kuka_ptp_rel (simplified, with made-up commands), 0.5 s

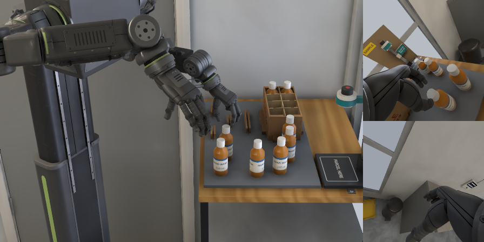R joints 118 58 -110 117 -107 68 -117, 524 -216 469, 0 0 -100, 100 0 0, 81, tips 13 -10 103, 18 89 104, 3 90 105, -11 90 102, -24 88 86. L joints -39 21 11 134 12 -59 18, 309 302 161, 3 1 -100, -99 -14 -3, 34, tips 12 -16 104, 20 -62 105, 5 -62 105, -9 -34 55, -18 -33 50. Torso joints 913. Base. Camera 1107 -1042 1044, -51 70 -49, 82 57 -3

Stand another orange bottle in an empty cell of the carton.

L: PTP_REL {A1 0.63, A2 -1.04, A3 -1.25, A4 -5.25, A5 -0.82, A6 4.41, A7 -0.49}
L: GRIP(20.1)
L: SET_thumb({thumb_x -0.1, thumb_y -5.7, thumb_z 0.0})
L: SET_index({index_x 0.0, index_y 6.1, index_z 0.0})
L: SET_middle({middle_x 0.0, middle_y 5.7, middle_z 0.4})
